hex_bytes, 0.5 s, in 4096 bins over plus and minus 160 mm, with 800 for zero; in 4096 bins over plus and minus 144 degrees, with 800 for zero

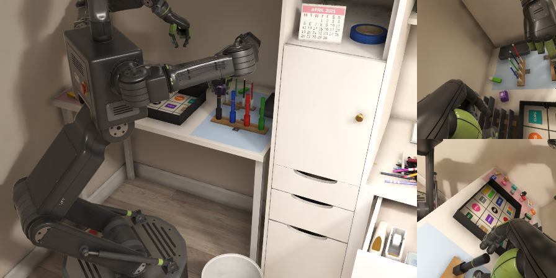R 40 866 1672, -1 100 -1, -93 -1 36, 33, tips 15 23 124, 24 71 125, 7 71 125, -10 40 66, -22 39 60. L -115 761 1863, 0 100 0, -98 0 -17, 8, tips 15 -30 124, 15 -63 125, 6 -44 75, -10 -40 66, -22 -39 59. Base. Camera 1006, 0 55 84, 100 0 0

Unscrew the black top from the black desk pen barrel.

80D8057F68008017FDAEF7FF8278007FD7DD7F68007E68008008008008008008008128047F7800800800EA1800800800800800800800800800800800800800800800800800800
